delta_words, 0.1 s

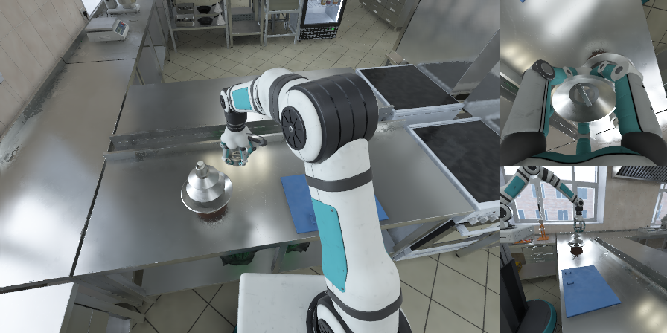R -46 645 565, -1 100 -1, -98 -1 -17, 43, tips 0 -28 146, 27 -8 146, 18 25 147, -17 24 146, -29 -9 146. Base. Camera 1794, 0 78 63, 100 0 0

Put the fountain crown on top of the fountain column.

R left 49 up 20 near 10 tipaway 0 close 15t500513494i484505493m484482487r513481489l519511489 B500500500
